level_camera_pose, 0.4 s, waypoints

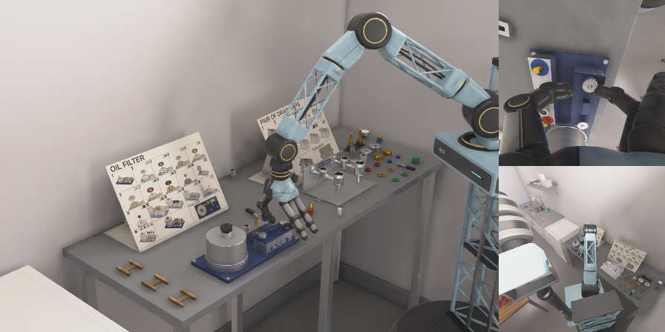R 108 1145 2061, 0 100 0, 78 0 -63, 36, tips 0 -28 158, 30 123 159, 0 31 162, -30 125 157. Base. Camera 1209, 0 41 91, 100 -1 0
R527786765500600500578500437036t500500500i500500500m500500500r500500500 B500500500

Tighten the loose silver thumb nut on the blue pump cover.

R526786763500600500578500437028i500502498m500492497
